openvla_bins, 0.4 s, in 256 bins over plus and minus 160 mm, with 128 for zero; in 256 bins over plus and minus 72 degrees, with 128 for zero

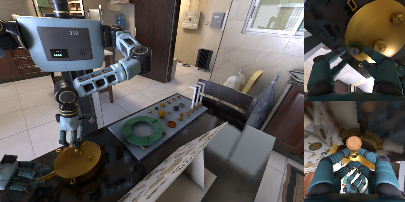R -375 257 478, 66 39 65, -67 -8 73, 15, tips 18 -16 130, 19 15 130, -19 5 131, -19 -5 131. L -319 158 570, -16 85 50, 7 52 -85, 38, tips 19 27 131, 19 -27 131, -19 -27 131, -19 27 131. Base. Camera 1302, 5 -86 -51

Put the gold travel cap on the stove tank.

128 128 128 128 128 128 0 128 128 128 128 128 128 128 128 128 128 128 128 164 107 121 127 121 124 73 128 125 128 128 131 128 128 132 128 128 124 128 128 128 128
